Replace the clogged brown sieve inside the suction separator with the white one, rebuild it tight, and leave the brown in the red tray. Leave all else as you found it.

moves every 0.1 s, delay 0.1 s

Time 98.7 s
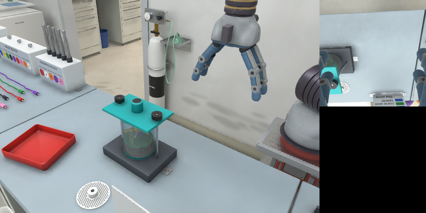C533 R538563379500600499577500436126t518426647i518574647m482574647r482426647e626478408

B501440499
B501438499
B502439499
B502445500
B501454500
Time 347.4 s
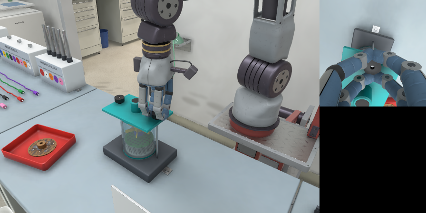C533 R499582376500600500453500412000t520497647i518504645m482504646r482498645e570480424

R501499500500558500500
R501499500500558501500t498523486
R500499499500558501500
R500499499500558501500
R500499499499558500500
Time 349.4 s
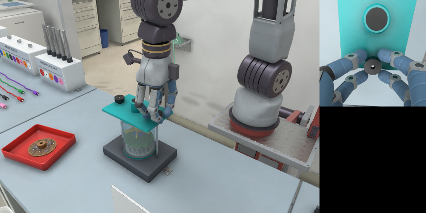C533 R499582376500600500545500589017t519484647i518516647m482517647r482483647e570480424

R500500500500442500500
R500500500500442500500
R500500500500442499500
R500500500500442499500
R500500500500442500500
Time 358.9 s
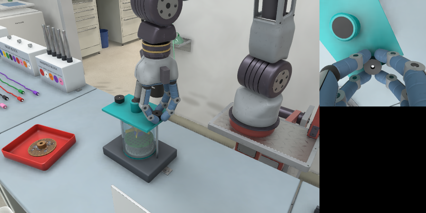C533 R499582376500600500592500540003t518491647i518510647m482510647r482490647e570480424

Rt500507497i500490496m500493497r500508496
Rt500515494i500480491m500484492r500518491
R500500500500509500500t500519491i500475487m500479487r500524487
R500500500500530500500m500479487
R500500500500549500500i500478488m500479488
R500500500500557501500
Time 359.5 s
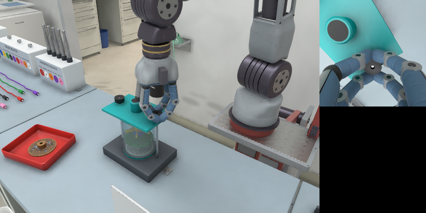C533 R499583376500600500597500523000t519494646i518505646m482506646r482495645e569480424

R500499500500558501500t499517491i500477487m500478487r500522488
R500499500500557500500t499519489i500475485m500475485r500525485
R500500500500558500500t499521488i500472483m500472483r500527483
R500500500500558500500t500522487i500471481m500471481r500528482
R501499500500558501500
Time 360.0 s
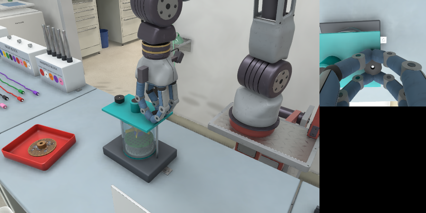C533 R499583376500600500569500428000t519494646i518505645m482506646r482496645e569480424

R500499500500558501500
R500499500499558500500r500528482
R500499500499558500500
R501499500500558501500
R501499500500557501500t499520489i500474484m500474484r500525485
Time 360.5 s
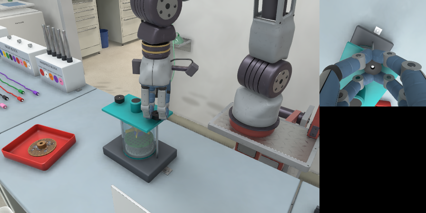C533 R499583376500600500472500404000t519495646i518504645m482506646r482496645e569480424

R500500500500557500500t499522487i500471481m500471481r500528482
R500500500500558500500
R500499500500558500500t499520488i500473483m500472483r500526484
R501499500500558501500r500527483
R500499500500558501500t499521487i500471481m500471481r500528482
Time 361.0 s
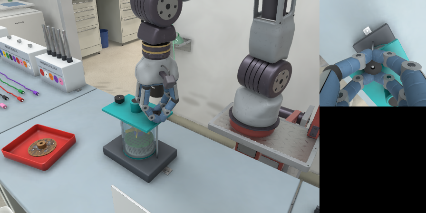C533 R499583376500600500403500475000t519495646i518505645m482506646r482496645e569480424

R500499500500558501500
R500500500500558500500
R500500499500558500500
R500499500500558501500
R500499500500557501500
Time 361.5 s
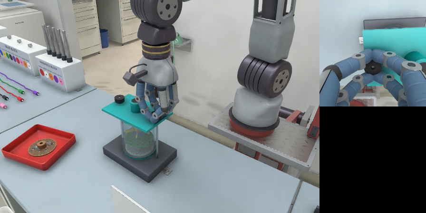C533 R499583376501600500430500572000t519495646i518505645m482506646r482496645e569480424

R500499500500557501500
R500499500500558500500t499520489i500473483m500472483r500526484
R500499500500558500500t499518490i500476485m500476485r500523486
R500500500500558500500t499509495i500487493m500486492r500512493
R500500500500551501500t499496499i500503499m500501498r500497499
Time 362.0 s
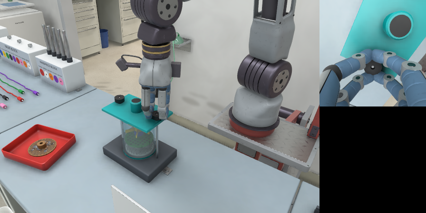C533 R499583376500600500527500596000t519495646i518505645m482506646r482496645e569480424

R500499500500533501500t499490500i500510501m500509500r500489501
R500499500500507500500i500510502m500508501r500489502
R500499500500475500500t500494501i500510502m500507502r500490502
R500500500500452500500i500507501
R501500500500443499500i500502500r500498500
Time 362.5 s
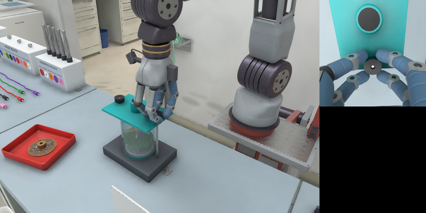C533 R499583376500600500557500582013t518485646i518514647m482514646r482486646e570480424

R500501500500442499500r500501500
R500500500500443500500r500501500
R500500500500443500500i500499500
R500500500500442500500
R500500500500442499500
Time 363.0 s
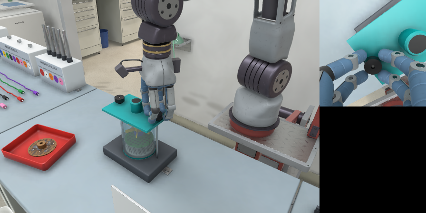C533 R499583376500600500459500591016t518484647i518516647m482515647r482484646e570480424

R500500500500442500500
R500500500500442500500
R500500500500442500500
R500500500500443499500
R500500500501443499500
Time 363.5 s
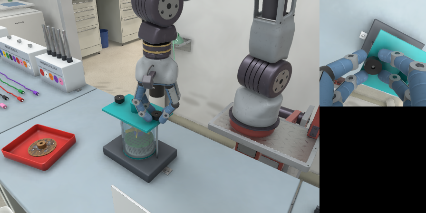C533 R499583376500600500400500510016t518484647i518516647m482515647r482484646e570480424

R500500500500442500500
R500500500500442500500
R500500500500442500500
R500500499500442500500
R500500500500443499500
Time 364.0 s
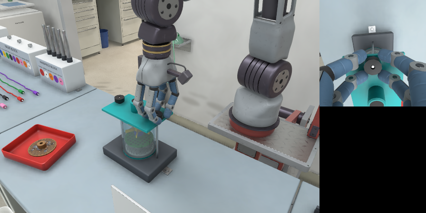C533 R499583376500600500442500419016t518484647i518516647m482515647r482484646e570480424

R500500500501443499500
R500500500500442500500
R500500500500442500500
R500500500500442500500
R500500500500442500500
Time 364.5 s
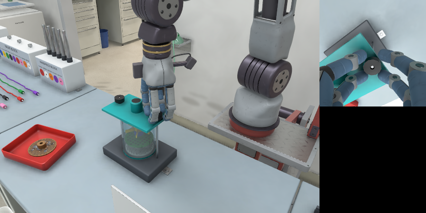C533 R499583376500600500541500409016t518484647i518516647m482515647r482484646e570480424

R500500500500442500500
R500500500501443500500
R500500500501443500500
R500500500500442499500
R500500500500449499500t500503500i500497500m500496500r500502500
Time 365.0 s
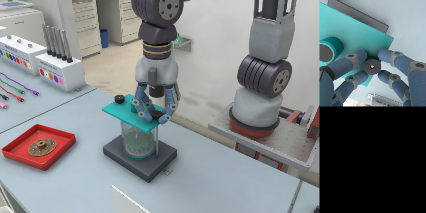C533 R499583376500600500599500489016t518484647i518516647m482515647r482484646e570480424

R500500500500468500500t500505500i500495500m500494500r500505500
R500500500500485500500t500505500i500495500
R500500500500495500500t500505500i500495500m500494500r500505500
Rt500499500i500495500m500494500r500505500
Rt500499500i500494500m500494500r500505500
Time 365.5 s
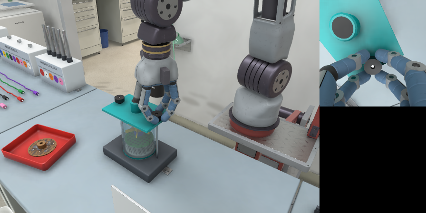C533 R499583376500600500592500540006t518489647i518511647m482510647r482489647e569480424

Ri500494499r500505500
R500500500500509500500t500505498i500495497m500495497r500504498
R500500500500530500500t500514494i500484491m500483490r500516491
R500500500500548500500t500520490i500474484m500473483r500526484
R499500500500556501500t500519490i500472483m500470481r500528483
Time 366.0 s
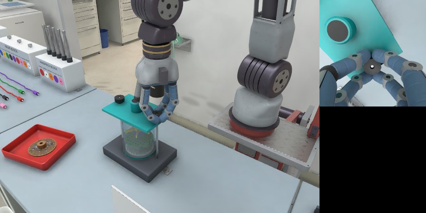C533 R499583376500600500597500523000t519492645i518506646m482505646r482493646e569480424

R499499500500558501500t500513493i500479488m500478487r500521488
R499498500500558501500t499514492i500478486m500475484r500524485
R499499500500558500500t499516491i500475484m500472482r500526484
R500499500500558500500i500475483r500526483
R500499501500558500500
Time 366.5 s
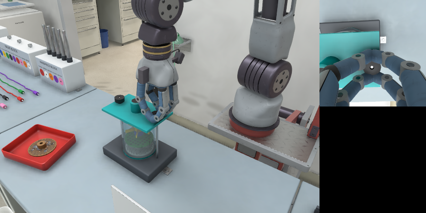C533 R499583376500600500569500428000t520496644i518502644m482503645r482497644e569480424

R500499501500558501500
R500499501500558501500m500471481
R500499501500557500500
R501499501500557500500
R501499501500558500500
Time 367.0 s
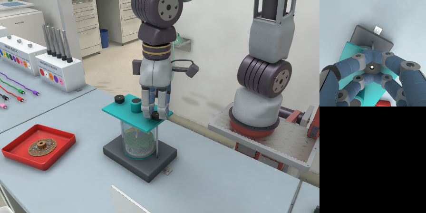C533 R499583376500600500473500404000t520496644i518502644m482503646r482497644e569480424

R501499500500558500500
R501499500500558500500i500474483
R501499500500558501500
R501499500500558501500
R501499500500558500500
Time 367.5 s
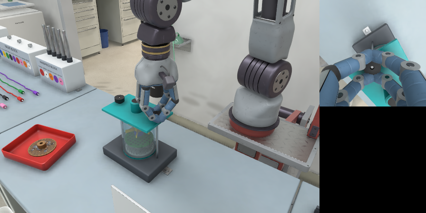C533 R499583376500600500403500476000t520496644i518502644m482503646r482497644e569480424

R501499500499558500500
R501499500500558501500
R501499499500558501500
R501499499500557500500
R501499499499557500500
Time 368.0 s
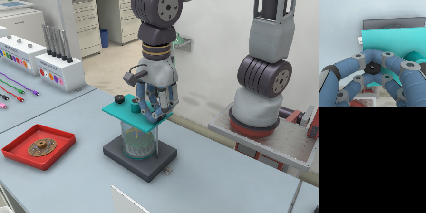C533 R499583377500600500430500572000t520496644i518502644m482503646r482497644e569480424

R501499499499558500500
R500499499500558501500
R500499499500558501500t499515492i500476485m500472482r500524485
R500499499500558501500t499507496i500487492m500484490r500513493
R500499499500551500500t499495501i500505500m500502498r500496500
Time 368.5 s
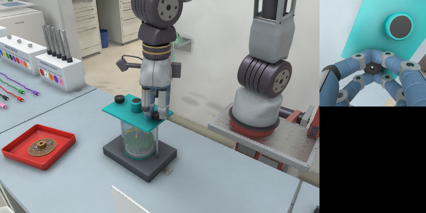C533 R499583377500600500527500596000t520496644i518502644m482504646r482497644e569480424

R500499499500532500500t499489502i500513502m500512500r500488502
R500499499500507500500t499488503i500515503m500514502r500486503
R500499500500476500500t499490502i500514503m500513502r500486503
R500500500500454500500t500497500m500506501r500494501
R500500500500446500500t500501500i500501500m500501500r500499500
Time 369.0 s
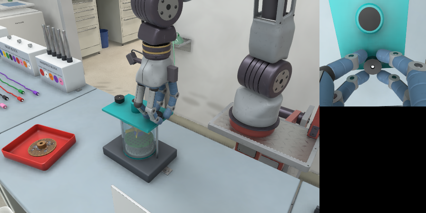C533 R499583376500600500558500582015t518484647i518515647m482516646r482485647e569480424

R500500500500445500500m500498500r500502500
R500500500500444499500t500501500
R500500500500444499500
R500500500500444500500i500499500
R500500500500444500500
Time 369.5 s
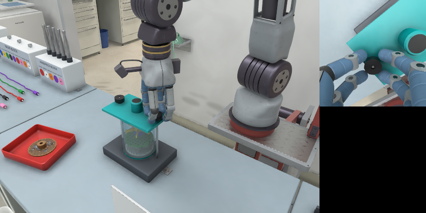C533 R499583376500600500463500593016t518485647i518517647m482516647r482484647e569480424

R500500500500444500500
R500500500500445499500
R500500500500445499500
R500500500500444500500
R500500500500444500500
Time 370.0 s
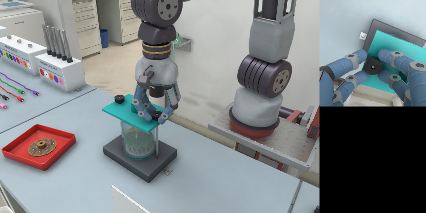C533 R499583376500600500402500518016t518484646i518516647m482516647r482484647e569480424

R500500500500444500500
R500500500500445500500
R500499500500445500500
R500500500501444499500
R500501500501444499500
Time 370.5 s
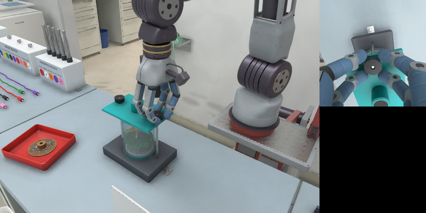C533 R499583376500600499432499426016t518484646i518516647m482516647r482484647e570480424

R500500500500444500500
R500500500500444500500
R500500500500445500500
R500500500500445499500
R500500500500444499500
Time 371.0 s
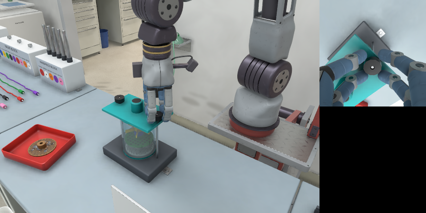C533 R499583376500600500526500404015t518484646i518516647m482516647r482484647e569480424

R500500500500452500500t500503500i500497500m500497500r500503500
R500500500500474500500t500505500i500495500m500495500r500506500
R500500500500492500500i500495500m500495500
Rt500505500i500495500m500495500r500506500
Rt500505500i500495500m500495500r500506500
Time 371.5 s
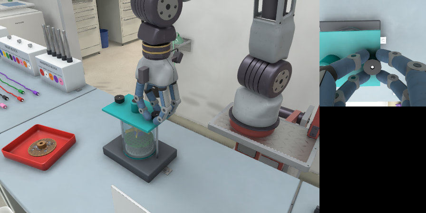C533 R499583376500600500579500438007t518489647i518512647m482512647r482489647e569480424

Rt500505500i500495500m500495500r500506500
Rt500505500i500495500m500495500
R500500500500508500500t500508497i500488495m500488495r500513494
R500500500500529500500t500517491i500476487m500476487r500525486
R500500500500547500500t500524486i500467479m500467479r500534478
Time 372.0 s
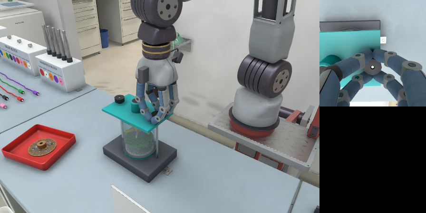C533 R499583376500600500576500435000t519494647i518507647m482507647r482493648e569480424

R501499500500554501500t499521487r500529480
R500499500500555501500t499517490i500475485m500475485r500525484
R500499500500556500500t499519489i500474483m500473483r500527483
R500499500500556500500t499520488i500472482m500472482r500528482
R501499500500556500500m500471481r500528481
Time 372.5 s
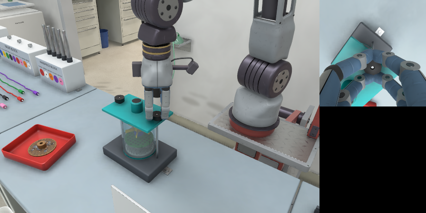C533 R499583376500600500494500400000t519496646i518503646m482504646r482498645e569480424

R501499500500556500500i500471481r500529481
R501499500500556500500
R501499500500556501500
R501499500500556501500
R501499500500556501500r500529480
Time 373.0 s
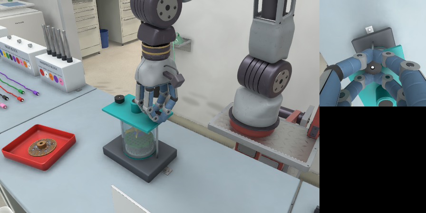C533 R499583376500600500412500452000t520496646i518503645m482504646r482498646e569480424

R500499500499555500500
R500499500499555500500t499521488m500469480
R501499500500556500500r500527481
R501499499500557501500r500526482
R500499500500557501500t499524486i500477484r500522485
